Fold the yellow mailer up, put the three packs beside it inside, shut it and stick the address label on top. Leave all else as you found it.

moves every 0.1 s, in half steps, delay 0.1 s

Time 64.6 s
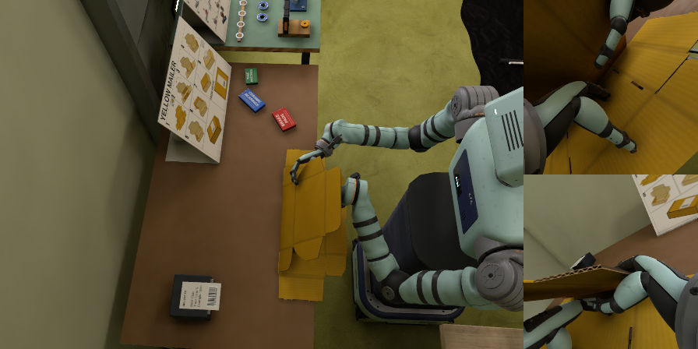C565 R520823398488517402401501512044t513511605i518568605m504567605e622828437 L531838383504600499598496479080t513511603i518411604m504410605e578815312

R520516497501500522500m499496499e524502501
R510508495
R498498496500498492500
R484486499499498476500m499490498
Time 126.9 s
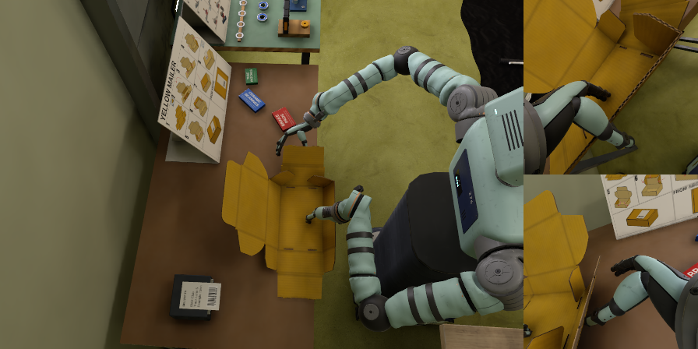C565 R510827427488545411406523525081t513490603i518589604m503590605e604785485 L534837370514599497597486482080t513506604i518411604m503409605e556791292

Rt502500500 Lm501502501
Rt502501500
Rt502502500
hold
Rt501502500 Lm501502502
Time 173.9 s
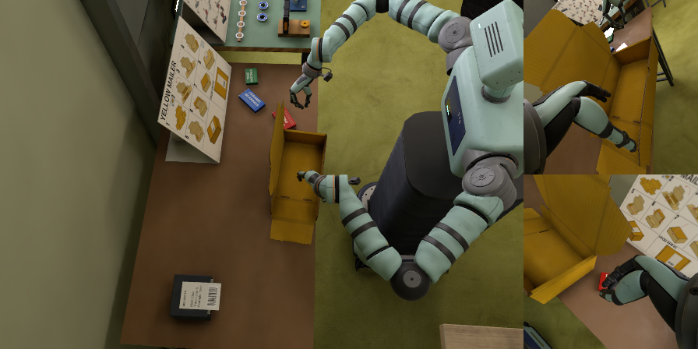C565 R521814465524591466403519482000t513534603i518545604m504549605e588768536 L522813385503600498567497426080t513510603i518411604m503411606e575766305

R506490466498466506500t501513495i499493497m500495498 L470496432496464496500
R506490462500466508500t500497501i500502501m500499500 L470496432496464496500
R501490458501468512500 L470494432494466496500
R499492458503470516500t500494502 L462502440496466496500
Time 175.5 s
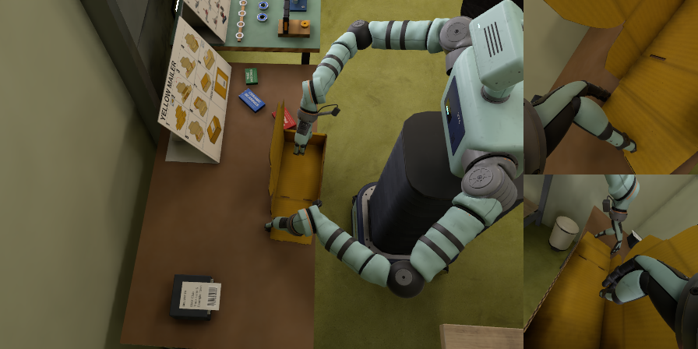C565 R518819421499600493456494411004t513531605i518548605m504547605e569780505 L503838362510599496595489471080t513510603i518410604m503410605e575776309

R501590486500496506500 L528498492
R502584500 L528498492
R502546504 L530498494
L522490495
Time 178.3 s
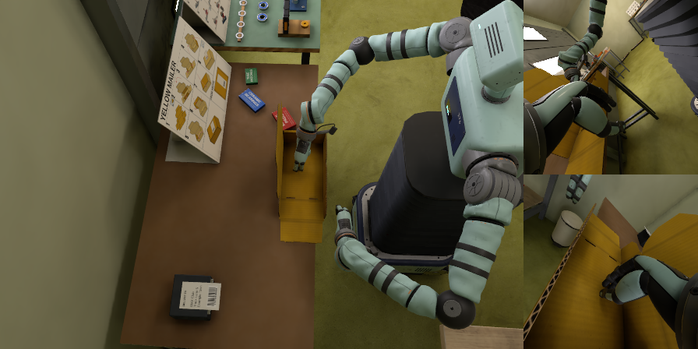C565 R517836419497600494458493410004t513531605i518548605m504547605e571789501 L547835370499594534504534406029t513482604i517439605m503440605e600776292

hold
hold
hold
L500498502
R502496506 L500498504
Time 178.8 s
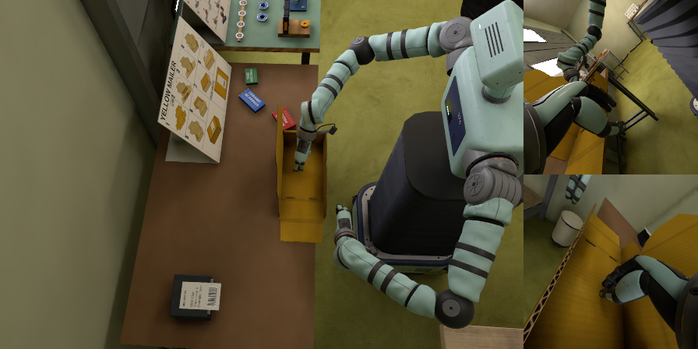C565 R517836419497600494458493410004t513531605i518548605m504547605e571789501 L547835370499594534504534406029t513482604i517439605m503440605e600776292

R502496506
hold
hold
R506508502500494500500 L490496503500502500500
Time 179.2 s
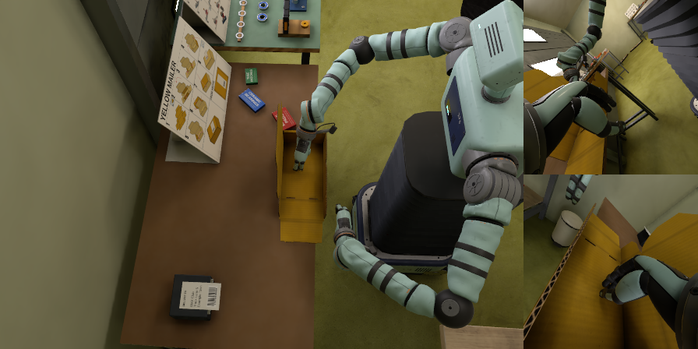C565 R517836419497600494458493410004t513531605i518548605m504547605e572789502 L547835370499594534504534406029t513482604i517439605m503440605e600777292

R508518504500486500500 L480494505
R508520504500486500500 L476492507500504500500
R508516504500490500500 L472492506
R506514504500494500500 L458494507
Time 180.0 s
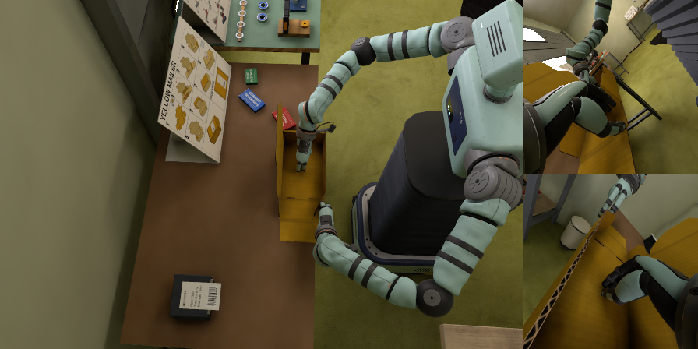C565 R519838420497600493467493406001t511534603i518548605m504547605e572790501 L530833374500594535501535406029t513482604i517439605m504440605e586781302

Rt503495502 L465494550498510500500
Rt503495502 L479496555498516500500
Rt503495502 L491496559500520502500
Rt503494502 L505498556500524502500
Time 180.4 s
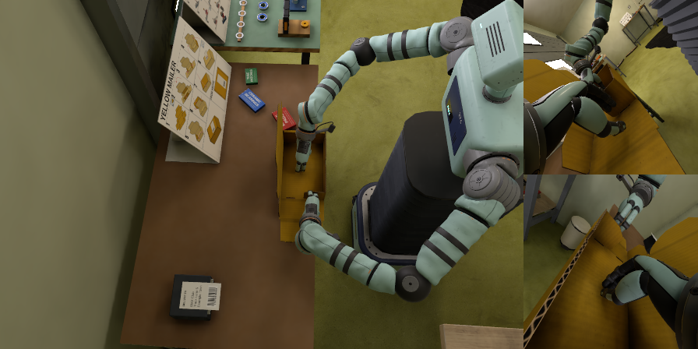C565 R518838420497600493467493406002t512533603i518548605m504547605e572790501 L524833385504594534491535407029t513482604i517439605m504440605e576784312

L517498549498526500500
L524498539498522500500
Rt503493503 L526498527500516500500
Rt503492503 L517498513500510500500
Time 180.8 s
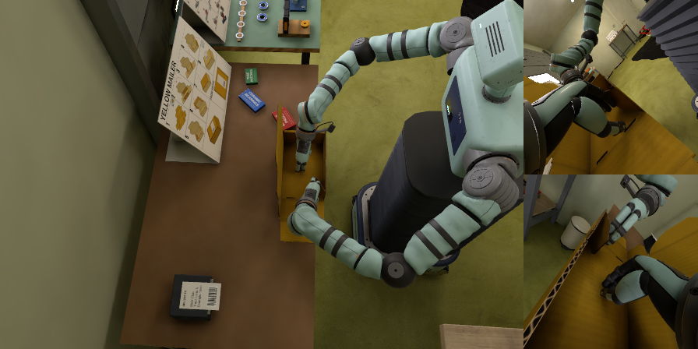C565 R518838420497600493467493406002t512533603i518548605m504547605e572790501 L528833394509594533475534409029t513482604i517440605m504439605e572785318

L504498502500502500500e496494500
L487496485500490500500
Rt504491502 L472496470500482500500i501499501
L474496462500478500500
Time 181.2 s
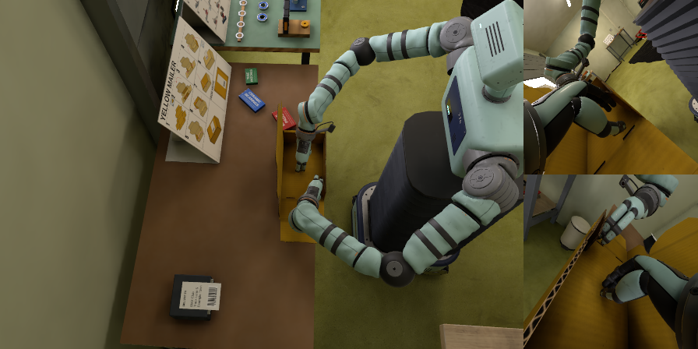C565 R518838420497600493467493406002t512533604i518548605m504547605e572790501 L527833393508594533477534409030t513482604i517439605m504439605e572784316

Rt504490502 L486496459500476500500
L495496454500478500500
L501498454500482500500i500501499
Rt504490502 L500498472500490500500
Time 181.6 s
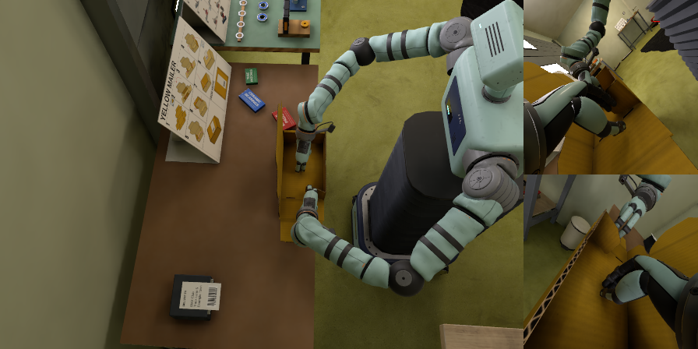C565 R518838420497600493467493406003t512532604i518548605m504547605e572790501 L524833383503594534493534406030t513482604i518439606m504439605e578783309

L502498492500496500500
Rt504490503 L500498500
hold
Rt504489503
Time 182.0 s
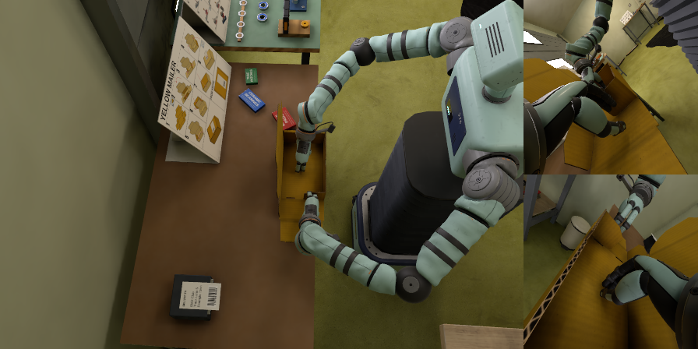C565 R518838420497600493467493406003t512532604i518548605m504547605e572790501 L523833381502594534496534406030t513482604i518440605m504439605e579783308

hold
Rt505489502 Le502510504
Le509532510
Rt505488502 Le515548517
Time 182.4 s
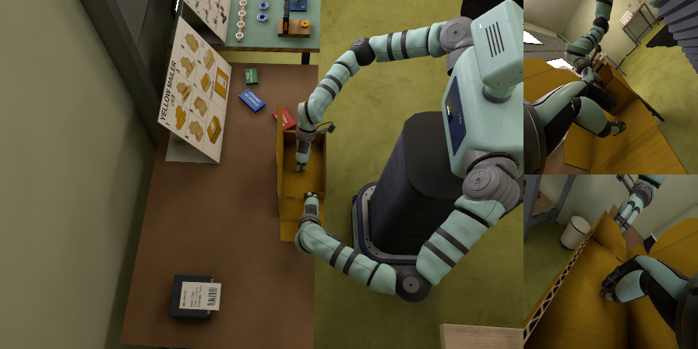C565 R518838420497600493467493406003t512532604i518548605m504547605e572790501 L524833381502594534496534406030t513482604i518440605m504439605e580786309

Le517554523
Le518556529
L500498500500498500500e518550527
L499494490500484500500e526530504
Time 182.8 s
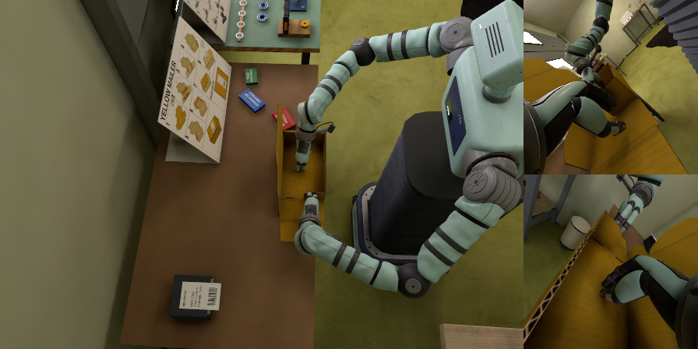C565 R518838419497600493467493406003t513532604i518548605m504547605e572790501 L523833380502594534496534406030t513482604i518440605m504439605e585797314

Rt505488503 L499492482500470502500
L499490476500466502500
L499492476500466500500
L495492478500464500500
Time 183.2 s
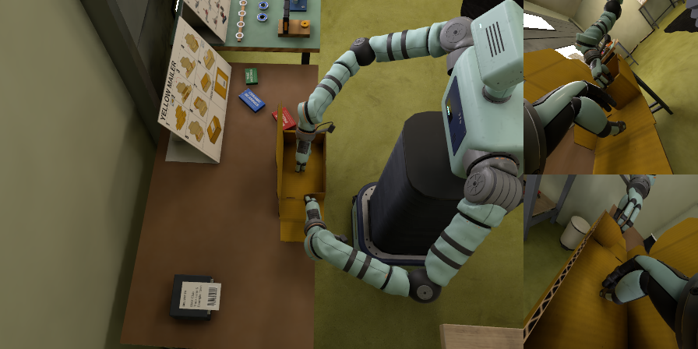C565 R518838419497600493467493406003t512532604i518548605m504547605e572790501 L523831375493594533519534408030t513482604i518440605m504439605e593799309

L493492480500464500500
L487494481500466500500
Rt505487502 L481496483500466500500
L475496485500466502500
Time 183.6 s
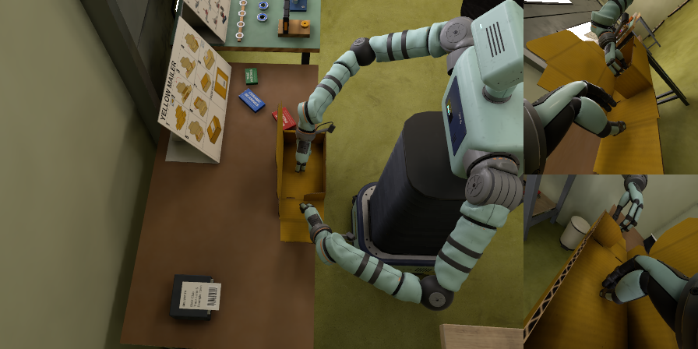C565 R518838419497600493467493406003t512532604i518548605m504547605e572790501 L519831370485594530544534417030t513482604i518440605m504439605e599798305

L471496488500466502500
L469498490500464500500
L467498492500464500500
L462498494498466500500
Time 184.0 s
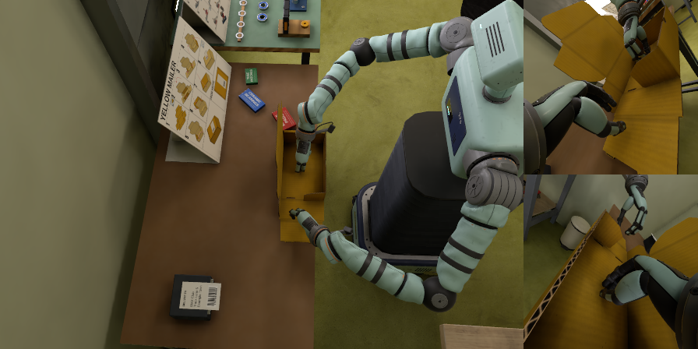C565 R518838419497600493467493406004t512531604i518548605m504547605e572790501 L512831367477594525565534432030t513482604i518440605m504439605e599799305

L454502497498466498500
L444506503496466494500
L441508518492470492500
Rt506487503 L461506546494478494500
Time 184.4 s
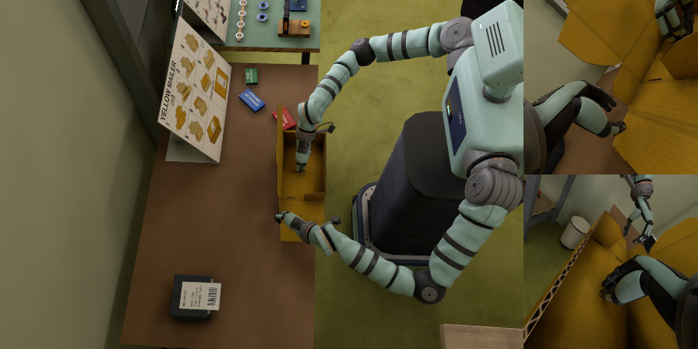C565 R518838419497600493467493406004t513531604i518548605m504547605e572790501 L500832368476596516581529449030t513482604i518440605m504439605e592802313

L490502565496490496500
L521500547498506500500
Rt505488503 L539498520500518502500
Rt505487503 L540496504500528502500
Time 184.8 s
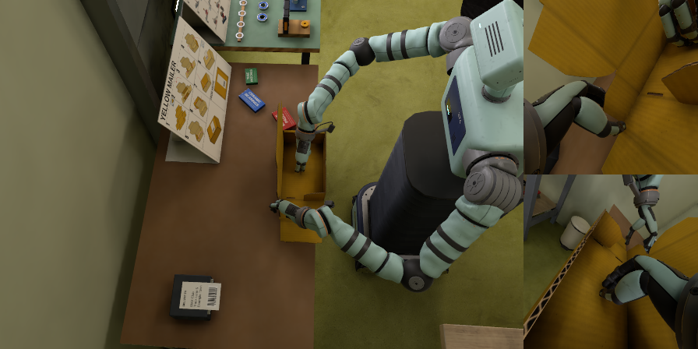C565 R518838420497600493467493406003t513532604i518548605m504547605e572790501 L502833377477596515580528447030t513482604i518439605m504439605e591805316

L534498502500534502500
L528498506502536502500e501480478
L525498511504536502500i499500500e495484486
Rt504488502 L523498515504536502500e492488494
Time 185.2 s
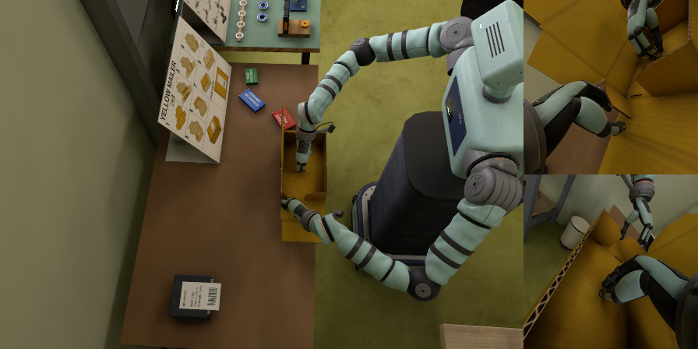C565 R518838419497600493467493406004t514531605i518548605m504547605e572790501 L509833378480595523563530428030t513482604i518439605m504439605e592800311

L519498523504536502500
L516496537504534502500i500501501
Rt503489502 L513496551504530502500i501501501
L502498562502518502500
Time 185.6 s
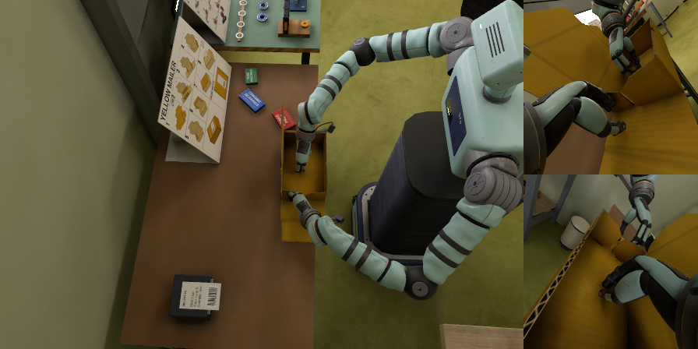C565 R518838419497600493467493406004t514531604i518548605m504547605e572790501 L513833386485594530542534416029t513482604i517440606m503439605e588800314

L488500565i501500500
L477498553500500500500
L474498538500496500500
L485498521
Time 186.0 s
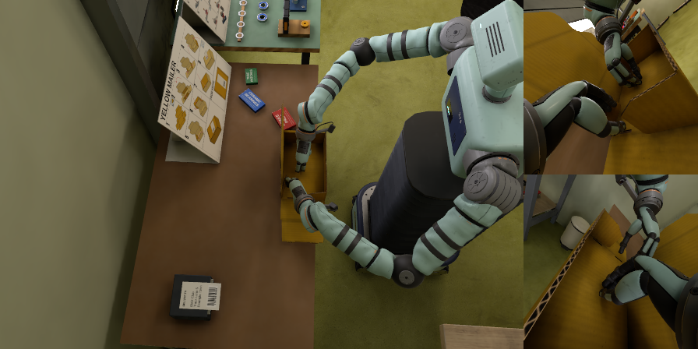C565 R518838420497600493467493406004t514531604i518548605m504547605e572790501 L508833397485594531540534415029t513482604i518440606m504441605e582801322

Rt503489503 L500498500
L518496471500504500500m499496501
L531496444
Rt502489502 L524498426500494500500
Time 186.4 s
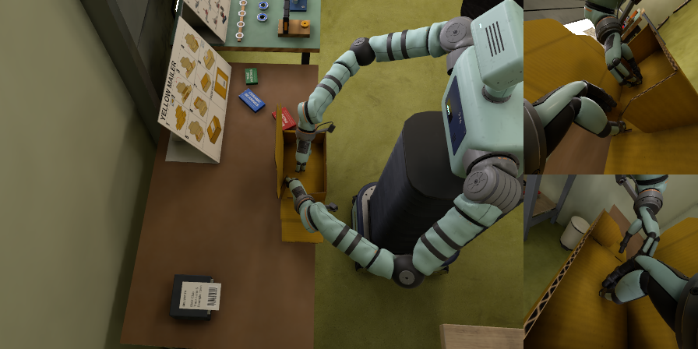C565 R518838420497600493467493406003t514532605i518548605m504547605e572790501 L512833392486594531539534415030t513482604i518440606m503439605e585801317

L510498427498488498500
L503498458498492498500m500501500
Rt502489502
hold
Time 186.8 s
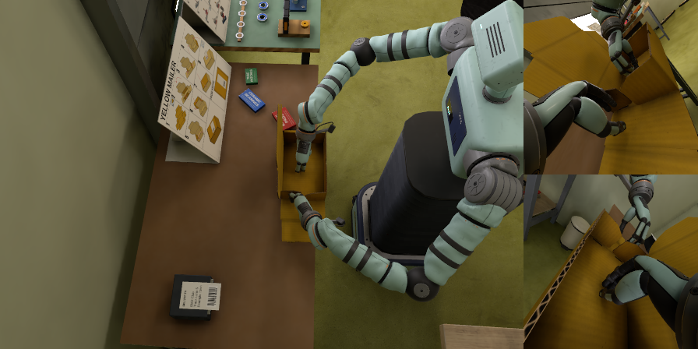C565 R518838419497600493467493406004t513531604i518548605m504547605e572790501 L513833382484594530544533417030t513482604i518440606m503439605e590799311

hold
hold
L500498500
hold
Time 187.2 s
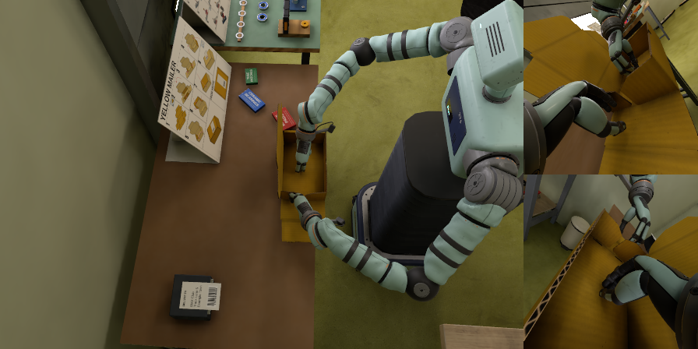C565 R518838419497600493467493406004t513531604i518548605m504547605e572790501 L513833382484594529544533417029t513482604i518440606m503439605e590799311

Rt501490502 L504496492502498502500t500503501i500496500m500497500
L520488459506494504500t500509501i500491500m500491500
L536484428512492507500t500514501i500486500m500486500
Rt501490503 L548490429515488509500t500512500m500488500
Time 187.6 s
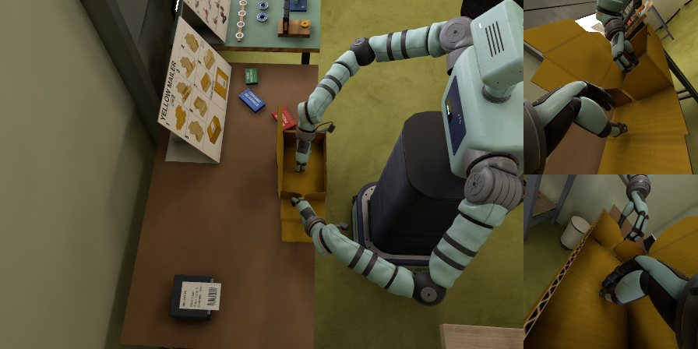C565 R518838420497600493467493406004t513531604i518548605m504547605e572790501 L517831373480592534546539420046t513490605i518431606m503431606e598799305

L553498445517484511500i500493499
L554506463519482515500
L557512477519478517500
L561516480519476519500
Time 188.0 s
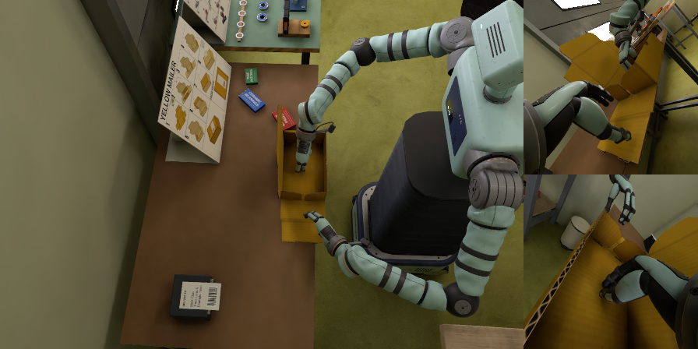C565 R519838419497600493467493406004t513531605i518548605m504547605e572790501 L528832364465584541552554434060t513497605i518424605m503424605e621804302

L563516478521476519500
Rt501490502 L563516478521474519500
L559520480521474519500
L553530483519476521500
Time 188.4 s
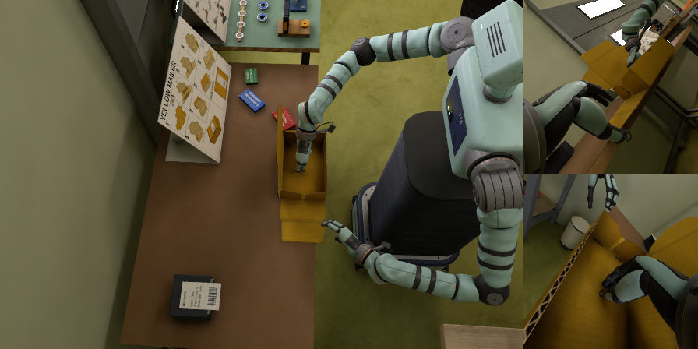C565 R519838419497600493467493406004t513531605i518548605m504547605e572790500 L541835359446571545553571454060t513497605i518424605m503424605e647815315

L545542487519476521500
L530566494517478523500
L510584501515482523500
L478572505513486519500
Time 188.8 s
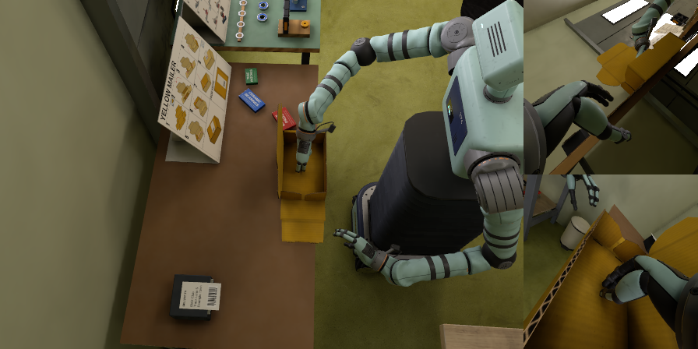C565 R519838420497600493467493406003t513532604i518548605m504547605e572790500 L548848357427553544545585472060t513497605i518424605m503424605e656825343

L450550509509490513500
L440524508
L446504505
L468498502
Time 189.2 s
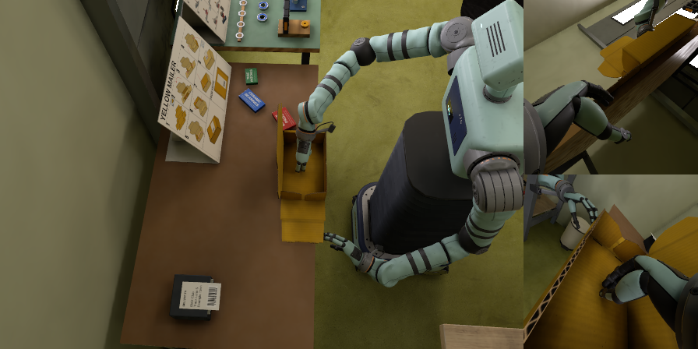C565 R519838420497600493467493406003t513532605i518548605m504547605e572790500 L536855358422546543541589478060t513497605i518424605m503424605e642829349

hold
hold
Lm501500500
L500494500
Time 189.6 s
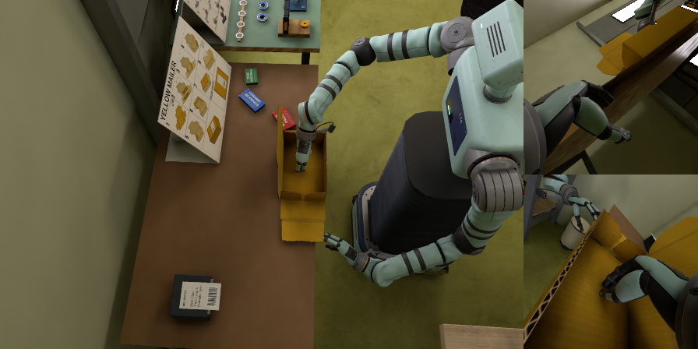C565 R519838420497600493467493406003t513532605i518548605m504547605e572790500 L534855358422547542541588478060t513497605i518424605m503424605e641829349

L496476502498504498500
L492458504498510496500
L492450506498512494500
Rt501489501 L492450506496510494500m499500500
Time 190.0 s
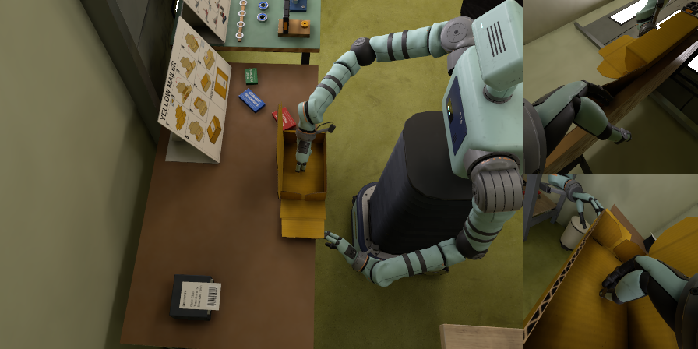C565 R519838420497600493467493406003t513532605i518548605m504547605e572790500 L533848359426550546542587474059t513497605i518424605m504426605e642828343

L490450507496510496500e497488450
L490448509496512494500
L489446513493520490500m500498499
Rt500490503 L487446517489526487500
